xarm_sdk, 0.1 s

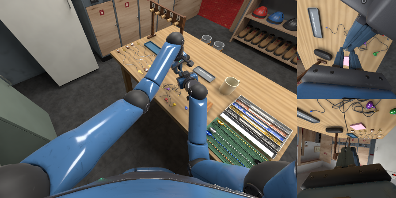R 638 -193 152, 91 10 -41, -23 93 -27, 4. L 669 -178 151, 21 -25 -94, -49 81 -32, 20. Camera 102 -1 686, 56 -1 -83, -1 -100 0
right.set_servo_cartesian([638.3, -193.2, 152.0, -145.9, 60.7, -135.8])
right.set_gripper_position(34)
left.set_servo_cartesian([669.0, -177.8, 150.5, -161.0, 2.4, -147.9])
left.set_gripper_position(181)

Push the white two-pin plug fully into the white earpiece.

right.set_servo_cartesian([635.1, -195.2, 150.1, -146.5, 60.3, -136.9])
right.set_gripper_position(4)
left.set_servo_cartesian([665.8, -179.2, 148.1, -161.4, 1.9, -148.3])
left.set_gripper_position(0)
